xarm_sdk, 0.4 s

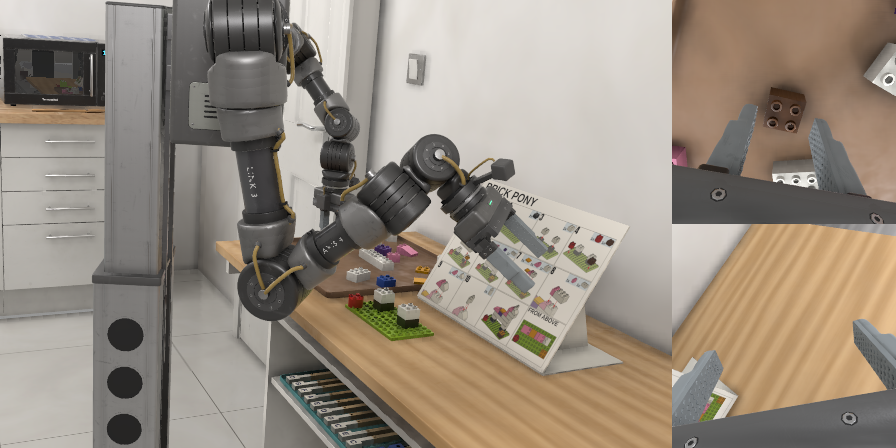R 501 -346 252, 75 -22 -63, -42 -89 -19, 110. L 283 535 45, -1 0 -100, 59 -81 0, 45. Base. Camera 112 -1443 566, 9 97 -24, 99 -7 7
right.set_servo_cartesian([501.4, -345.9, 251.8, -163.2, -49.2, -38.5])
right.set_gripper_position(850)
left.set_servo_cartesian([283.1, 534.7, 45.1, -179.7, 0.2, 36.0])
left.set_gripper_position(348)
base.move(0.0, 0.0, 0.0)

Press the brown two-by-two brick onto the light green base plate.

right.set_servo_cartesian([501.9, -345.9, 251.6, -163.2, -49.1, -38.5])
left.set_servo_cartesian([284.2, 535.2, 22.9, -179.7, 0.2, 36.0])
